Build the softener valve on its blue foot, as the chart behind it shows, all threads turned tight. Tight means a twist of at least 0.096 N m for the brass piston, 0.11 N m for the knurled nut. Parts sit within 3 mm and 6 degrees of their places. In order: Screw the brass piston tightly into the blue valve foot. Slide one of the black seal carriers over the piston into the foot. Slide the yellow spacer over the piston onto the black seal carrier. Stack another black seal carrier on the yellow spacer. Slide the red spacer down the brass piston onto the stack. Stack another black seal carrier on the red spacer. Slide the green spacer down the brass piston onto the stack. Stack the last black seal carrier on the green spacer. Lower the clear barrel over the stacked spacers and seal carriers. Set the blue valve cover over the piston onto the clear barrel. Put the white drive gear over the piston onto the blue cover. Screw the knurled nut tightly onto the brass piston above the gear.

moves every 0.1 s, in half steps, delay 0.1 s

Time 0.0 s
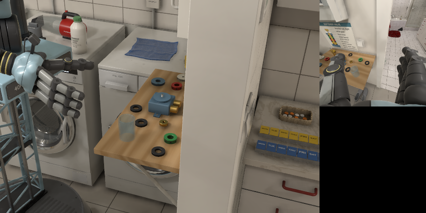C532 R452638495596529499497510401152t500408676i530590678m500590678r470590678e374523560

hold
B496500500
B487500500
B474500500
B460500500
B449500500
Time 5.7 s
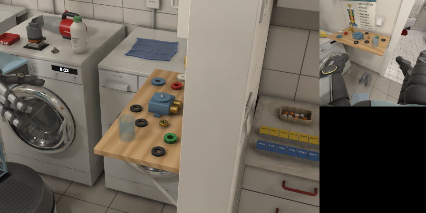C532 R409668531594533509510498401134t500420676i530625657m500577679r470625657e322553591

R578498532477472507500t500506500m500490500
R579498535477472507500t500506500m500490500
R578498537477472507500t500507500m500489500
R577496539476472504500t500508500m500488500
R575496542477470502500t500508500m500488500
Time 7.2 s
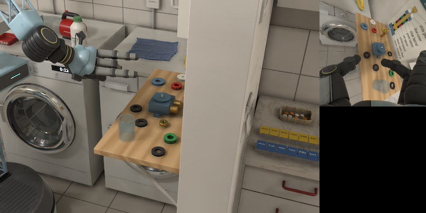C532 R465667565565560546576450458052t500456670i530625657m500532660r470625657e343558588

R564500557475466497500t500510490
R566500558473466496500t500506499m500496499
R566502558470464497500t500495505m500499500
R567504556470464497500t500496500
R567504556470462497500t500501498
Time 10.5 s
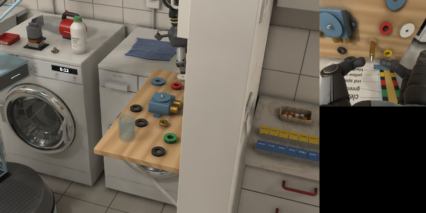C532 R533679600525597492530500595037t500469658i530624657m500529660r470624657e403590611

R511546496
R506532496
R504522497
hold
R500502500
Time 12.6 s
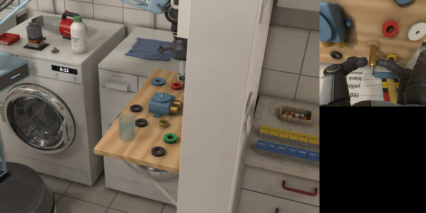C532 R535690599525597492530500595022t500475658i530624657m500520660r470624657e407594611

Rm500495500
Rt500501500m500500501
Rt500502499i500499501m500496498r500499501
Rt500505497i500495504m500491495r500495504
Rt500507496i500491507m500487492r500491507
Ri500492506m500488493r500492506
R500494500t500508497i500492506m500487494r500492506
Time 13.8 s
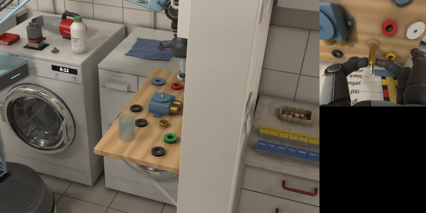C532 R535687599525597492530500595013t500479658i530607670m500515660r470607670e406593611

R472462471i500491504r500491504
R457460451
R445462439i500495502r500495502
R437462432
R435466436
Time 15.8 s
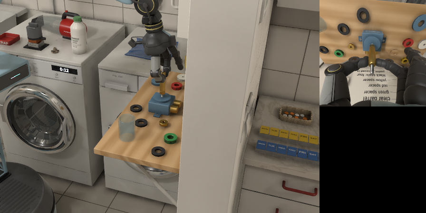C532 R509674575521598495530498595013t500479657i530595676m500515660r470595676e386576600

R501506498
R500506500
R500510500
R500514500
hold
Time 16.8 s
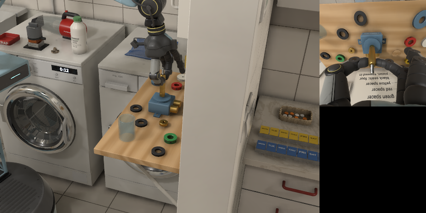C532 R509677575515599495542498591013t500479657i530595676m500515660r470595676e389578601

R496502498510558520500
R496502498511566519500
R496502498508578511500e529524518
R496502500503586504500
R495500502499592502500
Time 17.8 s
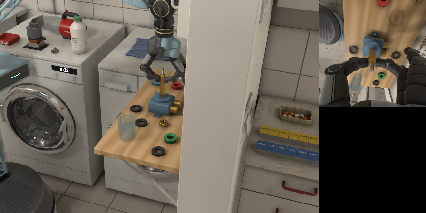C532 R508677573500600500596500474013t500479657i530595676m500515660r470595676e400587609

R497500505500592500500
R497500505500592500500
R499500506500592500500
R499500506500594500500e511510534
R501500507500592500500
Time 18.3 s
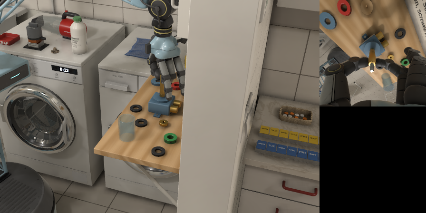C532 R507677574500600500546500411013t500479657i530595676m500515660r470595676e401588615

R501500507500592500500
R504500506500592500500
R504500506500594500500
R504500506500594500500
R505500504500592500500
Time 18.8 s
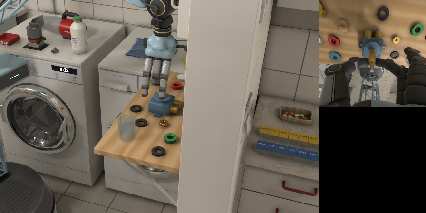C532 R506677575500600500465500406013t500479657i530595676m500515660r470595676e403590623

R505500504500592500500
R505500504500592500500
R505500503500592500500e516520532
R505500503500592500500
R505500503498594499500t500507497m500485491
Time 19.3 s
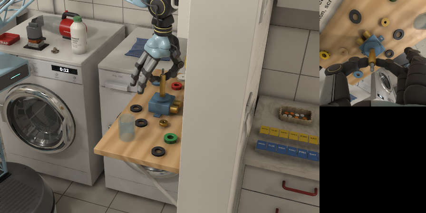C532 R507678576500600500408500461013t500479657i530595676m500515660r470595676e406593629

R504500502498594499500
R504500502500592500500
R503500499500572500500
R503500499500546500500
R500500500498528499500
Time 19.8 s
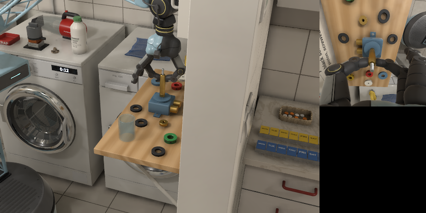C532 R508678576499600500407499536013t500479657i530595676m500515660r470595676e410598635

R500500500500522500500e505510513
R498502499500522500500e517530530
R500502500500520500500e524546542
R500500500
hold
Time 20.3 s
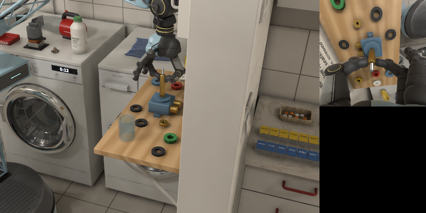C532 R508678576499600500415500552013t500479657i530595676m500515660r470595676e413604640

hold
R500502500t500507498m500487493
Rt500503499m500494497e501504507
Rt500499500m500499500
Rm500501500
Rt500499500
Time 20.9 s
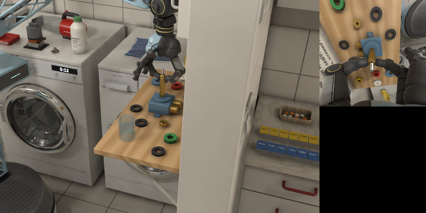C532 R508678576500600500415500552014t500478657i530595676m500515660r470595676e414606642

Rt500499500m500501500
Rt500498500m500502500
Rt500494501i500505497m500507500r500505497
Rt500493501i500516492m500508500r500516492
Rt500496500i500517491m500506500r500517491
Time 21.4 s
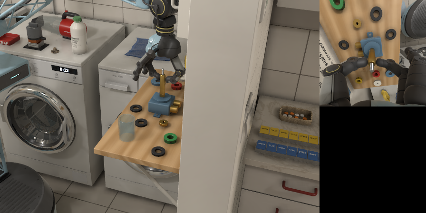C532 R508678576500600500414500552023t500474658i530597675m500520660r470597675e414606642

Rt500500499i500519488r500519488
Rt500502500i500515489r500515489
Ri500511491r500511491
R498498499i500506495r500506495
Rt500501500i500503497r500503497
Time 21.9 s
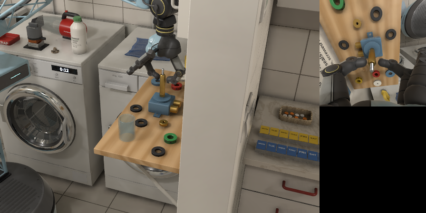C532 R508678576500600500414500552028t500473658i530622659m500524660r470622659e414606642

R499498497500482500500
R497498496500458500500
R496498494500434500500
R496496494500418500500e490482484
R499498493500410500500
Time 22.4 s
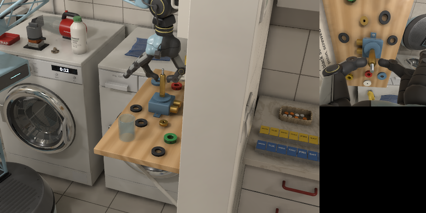C532 R507677575500600500402500520028t500473658i530624657m500524660r470624657e412603640

R500498496500408500500
R499498497502408501500
R500498500502408501500e490484480
R501500498500408500500
R500500500500408500500
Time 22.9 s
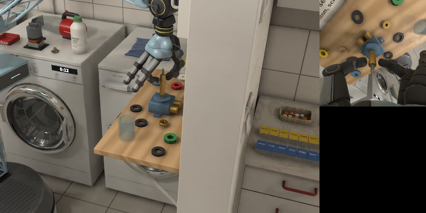C532 R508677574500600500419500441028t500473658i530624657m500524660r470624657e410598634

R498498499500410500500
R501498498500410500500
R500500500502408501500e490486480
R500500500502408501500
R500500500501410498500
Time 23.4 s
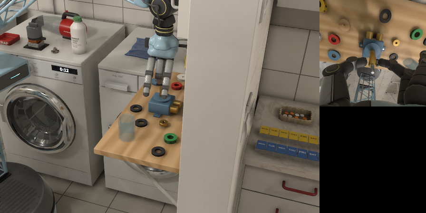C532 R508677574500600500489500401028t500473658i530624657m500524660r470624657e407594629

R501498498501410498500
R500498500500408500500
R501500498500408500500e492492479
R500500500500408500500
R500500500500410500500
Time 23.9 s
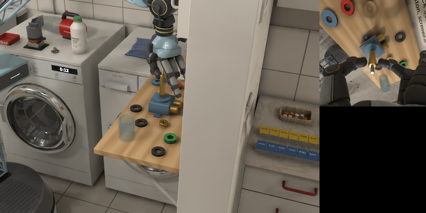C532 R508677574500600500565500424028t500473658i530624657m500524660r470624657e404591623

R500500500500410500500
R500500500502410501500
R500500500501408503500
R498500499500408500500
R499500502500408500500e492494483
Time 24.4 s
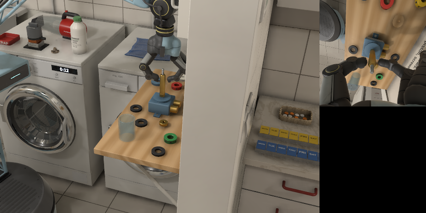C532 R508677575500600500600500497028t500473658i530624657m500524660r470624657e402589616

R497498501500410500500
R500500500500410500500
R499500497500408500500
R498498499500408500500
R500500500502408501500
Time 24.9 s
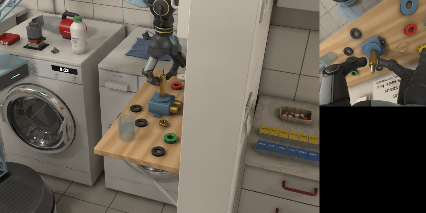C532 R508677575500600500570500571028t500473658i530624657m500524660r470624657e400587610

R500500500502410501500
R498500499500410500500e496498480
R499500502500418500500
R499500502500430500500
R499500497500456500500
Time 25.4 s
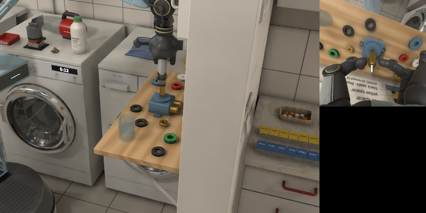C532 R508677575500600500499500600028t500473658i530624657m500524660r470624657e398586604

R499500497500482500500
hold
hold
R501500503t500501500m500499500
Rt500504500m500496500
Rt500505500m500495500
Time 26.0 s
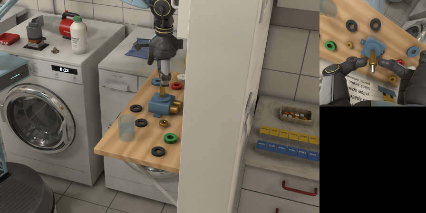C532 R508677575500600500486500599027t500474658i530624657m500524660r470624657e398586602

Rm500495500
Rt500504500m500495500
Rt500498500m500495500
Rt500499500m500499500
R500500500500504500500t500502498i500497502m500495497r500497503
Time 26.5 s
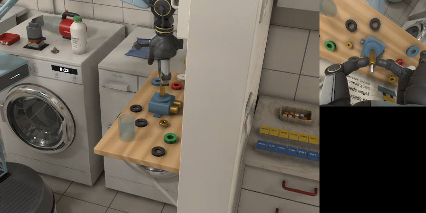C532 R508677575500600500486500599018t500477658i530624657m500518660r470624657e398586602

R500500500500524500500t500507497i500493506m500491495r500493506
R500500500500550500500t500508495i500492506m500488493r500493506
R500498500500572500500t500507496i500492506m500489494r500492506
R500498500500586500500t500509496i500492506m500488494r500492506
R500498500500592500500t500508497i500492505r500492506e508502530
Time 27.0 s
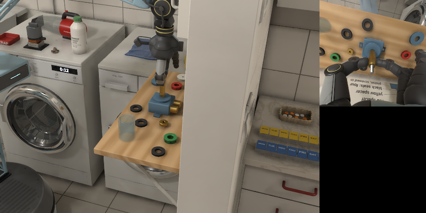C532 R508678575500600500525500597015t500478657i530615664m500516659r470616664e399587604

R500498500498594499500i500492505r500492505
R500498500498594499500i500492505r500492505
R500498500500594500500i500493504r500492505
R500498500500594500500i500493504r500492505
R500498500500592500500i500493504r500493504
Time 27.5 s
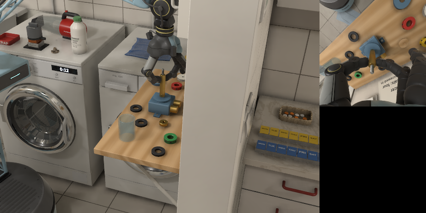C532 R508678575500600500589500546014t500479657i530603672m500516659r470604672e401587611

R499498502498592499500
R500498500498594499500i500494503e510508531
R499498502500594500500
R499498502500594500500
R499498502500592500500
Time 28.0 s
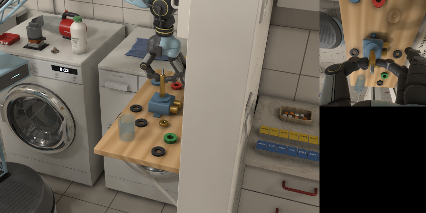C532 R508678575500600500593500464014t500479657i530595676m500516659r470598675e403589617

R499498502500592500500
R499498502500594500500e510512529
R499498502498594499500
R499498502498594499500
R499498502500594500500
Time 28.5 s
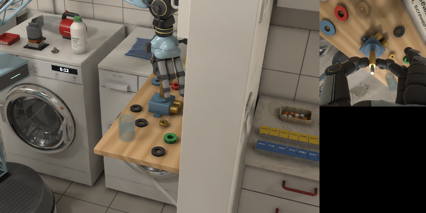C532 R508678574500600500535500406014t500479658i530595676m500517660r470598675e405592624

R499498502500594500500
R499498502500592500500e513518528
R499498502500592500500
R499498502499594502500
R499498502500594500500
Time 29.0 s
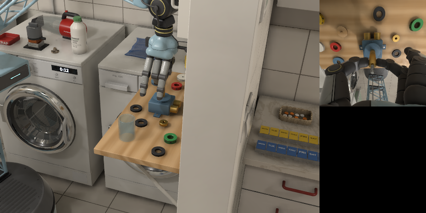C532 R508678574500600500454500411014t500479658i530595676m500517660r470598675e407595631

R499498502500594500500
R499498502500592500500
R499498502500592500500e514522527
R499498502498594499500
R499498502498594499500
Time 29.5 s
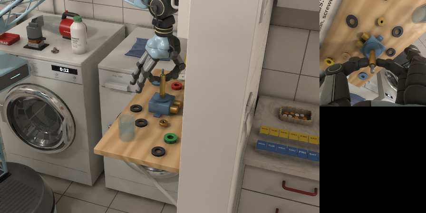C532 R508678574500600500403500475014t500479658i530595676m500517660r470598675e410600636

R499498502500588500500
R499498502500576500500
R500498500500554500500
R500498500500528500500
hold
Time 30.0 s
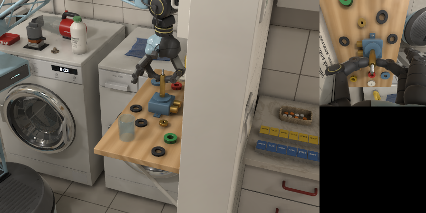C532 R508678575500600500408500539014t500479658i530595676m500517660r470598675e413604641

hold
Rt500506497m500489494r500499500
Rt500502499m500496498
Rt500499500m500500501r500501500
Rm500501500r500501500
Rt500499500
Rm500501499
Rt500497499m500502499
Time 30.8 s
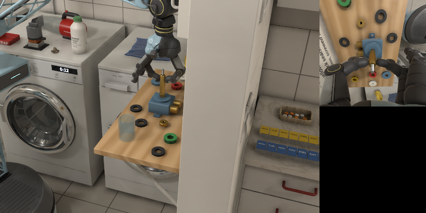C532 R508677575500600500409500540018t500477658i530595676m500519660r470598675e413604641

Rt500494500i500509496m500506500r500507496
Ri500516491m500505500r500514491
R498500499t500498500i500517490r500515490
Ri500516489r500515489
Rt500501500i500513491r500513490
R500498500500496500500i500510493r500510493
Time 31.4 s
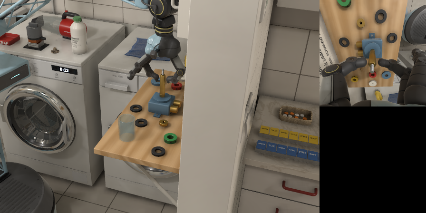C532 R508677575500600500408500540028t500473658i530613666m500524660r470614665e413604641

R500500500500478500500i500507494r500506495
R500500500500454500500
R498500499500430500500r500501499e494488490
R499498497500416500500i500503497r500501499
R501498498500410500500i500503497
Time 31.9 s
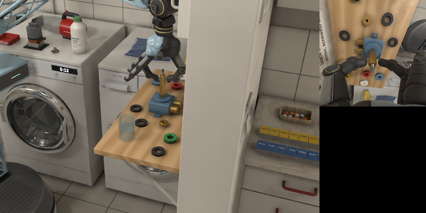C532 R508678575500600500401500512028t500474658i530620661m500524660r470624657e412602639

R499498497500408500500i500503497
R500500500500408500500
R500500500500408500500i500503497e492484481
R500500500500408500500i500503497
R500500500500408500500
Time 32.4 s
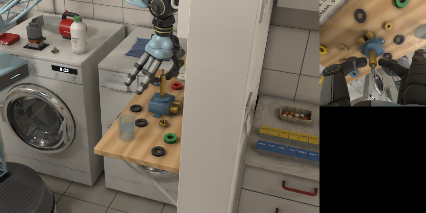C532 R508678574500600500424500435028t500474658i530617663m500524660r470624657e409598634

R499498497500408500500i500505496
R501500498502408501500
R502500501502408501500i500505496e492488479
R500498500500408500500i500505496
R500498500500408500500i500505496
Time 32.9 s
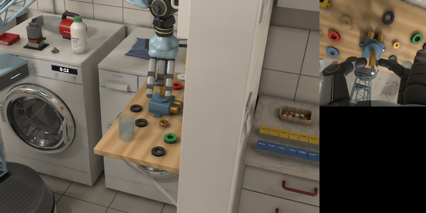C532 R508678574500600500497500400028t500474658i530620661m500524660r470624657e407594627

R500500500500408500500
R500500500500408500500
R499498502500408500500
R500498500502408501500e492494479
R501500498502408501500
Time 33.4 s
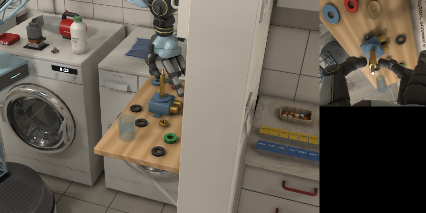C532 R508677575500600500572500431028t500474658i530625657m500524660r470624657e404590621

R500500500500408500500
R500500500500408500500
R498500499500410500500
R500502500502410501500
R500500500500408500500
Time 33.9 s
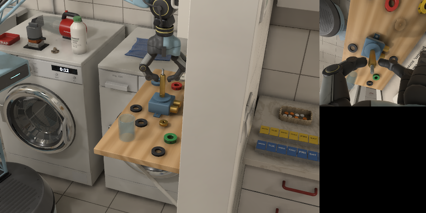C532 R508678575500600500600500506028t500474658i530625657m500524660r470624657e402588615

R500498500500408500500e493496481
R499498502500408500500
R499500502502408501500
R498500499502408501500
R499500497500408500500
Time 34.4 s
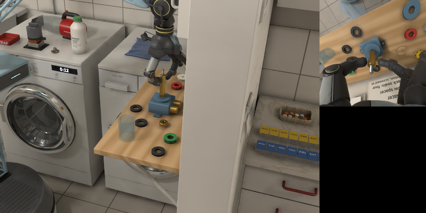C532 R508678575500600500562500578028t500474658i530625657m500524660r470624657e400587609

R500500500500412500500
R499500502500424500500
R500500500500444500500
R500500500500472500500
hold
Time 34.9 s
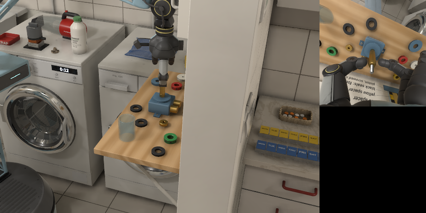C532 R508678575500600500496500600028t500474658i530625657m500524660r470624657e398586603

hold
hold
R497498501500500500500t500503500m500497500
Rt500505500m500495500
R500500500m500495500
Rt500504500m500495500
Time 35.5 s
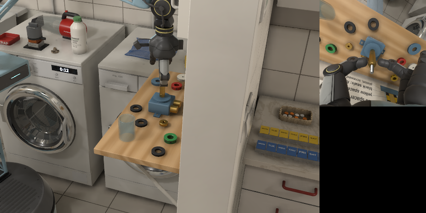C532 R508678575500600500493500600023t500476658i530625657m500522660r470624657e398586602

Rt500498500m500495500
Rm500495500
Rt500501499i500498501m500496498r500499501
Rt500506497i500494505m500493495r500495505
Rt500509496i500493506m500488493r500493506
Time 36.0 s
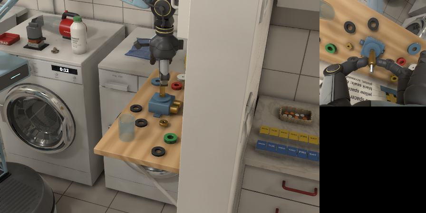C532 R508678576500600500493500600018t500476658i530624657m500517660r470624657e398586602

Ri500492506r500493506
R498498499500508500500t500508497i500492506m500487494r500492506
R500498500500532500500t500508497i500492506r500492506e504500515
R500498500500558500500i500492505r500492506
R500498500500578500500i500492505r500492505
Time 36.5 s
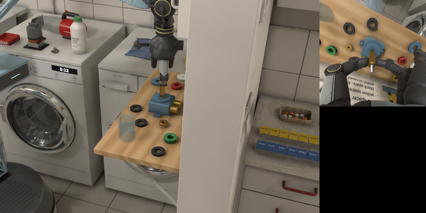C532 R508678575500600500507500600014t500479657i530612667m500516660r470613667e399587605

R500498500500588500500i500492505r500492505
R500498500500592500500i500492505r500494504
R500498500498594499500i500492504r500494504
R500498500498594499500e507504532
R500498500500594500500i500495502r500499500
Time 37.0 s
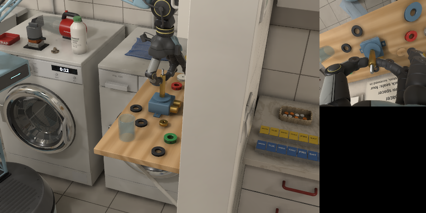C532 R508678575500600500577500564014t500479658i530599674m500516660r470602674e401588611

R500498500500594500500
R500498500498594499500
R500498500498592499500t500508496i500498501r500497501
R499498502500592500500
R499498502500594500500r500496502e510510531
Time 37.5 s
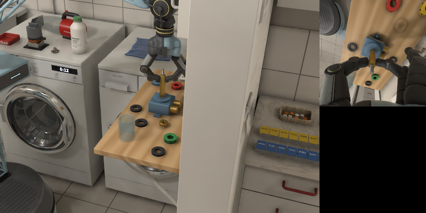C532 R508678575500600500600500494014t500478658i530596676m500516660r470601674e402589615

R499498502500594500500r500496502
R499498502498592499500
R500498500500592500500
R499498502500594500500
R499498502500594500500
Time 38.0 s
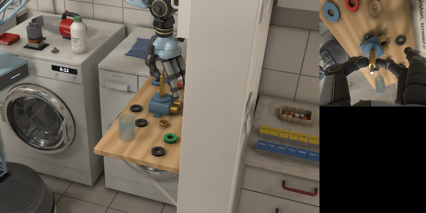C532 R508678574500600500562500421014t500479658i530595676m500516660r470596676e404591622

R499498502498594499500e511514532
R499498502498594499500
R499498502500594500500
R499498502500592500500
R499498502500592500500
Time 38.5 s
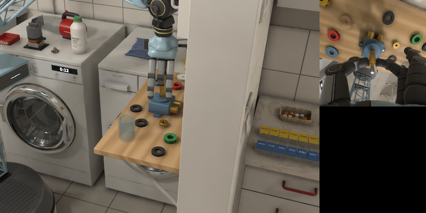C532 R508678574501600500482500402014t500479658i530595676m500516660r470596676e407594629

R499498502500594500500e514520527
R499498502500594500500
R499498502499594502500
R499498502500594500500
R499498502500592500500
